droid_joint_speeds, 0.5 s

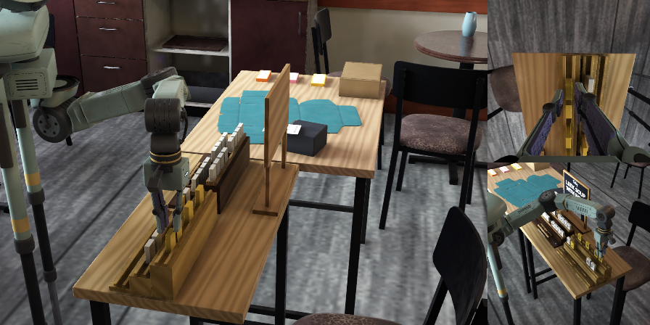R joints 26 111 88 70 71 99 15, 491 -537 152, 0 0 -100, -91 40 0, 19. Torso joints 584. Base. Camera 438 -1716 852, 16 89 -43, 98 -18 0

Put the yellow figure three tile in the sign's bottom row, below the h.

[-0.02, -0.05, 0.03, 0.07, 0.03, -0.07, -0.03, 0.85, 0.000, 0.000, 0.000, 0.000]
